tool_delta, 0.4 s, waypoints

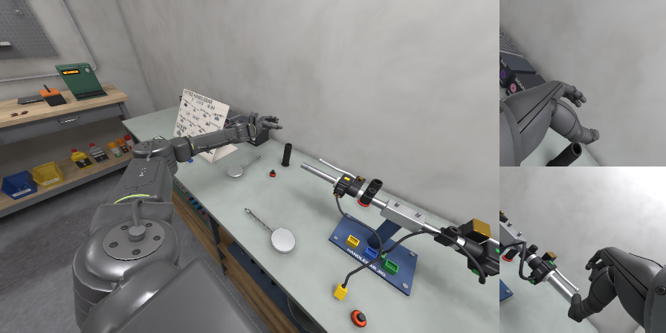R 512 310 33, 31 77 56, 37 -64 67, 31, tips 12 9 91, 13 69 91, 5 36 62, -8 34 55, -18 32 50. L 123 322 673, 98 17 11, 11 0 -99, 52, tips 13 -7 104, 20 -72 105, 5 -72 105, -9 -34 56, -18 -33 50. Base. Head 43 40. Camera 552, 0 64 77, 100 0 0

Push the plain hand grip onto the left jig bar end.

R499500501500500500499t500500500i500500500m500500500l500500500 L399504544498500501499i500500500m500500500r500500500l500500500 B500500500
